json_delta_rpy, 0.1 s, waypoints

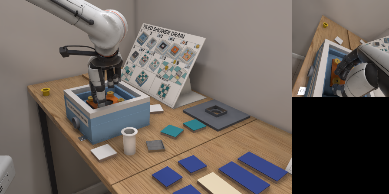R 346 -346 107, 1 -1 -100, 97 23 0, 26, tips 21 43 177, 34 90 178, 8 91 178, -14 57 94, -30 56 85. Base. Camera -486 -464 492, 91 -4 -41, -3 -100 1

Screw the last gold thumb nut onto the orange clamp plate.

{"arm": {"position": {"x": -0.4, "y": 0.6, "z": -2.3}, "rotation": {"roll": 1.1, "pitch": 0.3, "yaw": 26.9}, "grip": 0.20, "thumb": {"thumb_x": -0.7, "thumb_y": 1.0, "thumb_z": -0.8}, "middle": {"middle_x": 0.0, "middle_y": 0.6, "middle_z": 0.6}, "ring": {"ring_x": -0.1, "ring_y": 0.4, "ring_z": -0.5}, "little": {"little_x": 0.3, "little_y": 0.0, "little_z": 0.1}}}
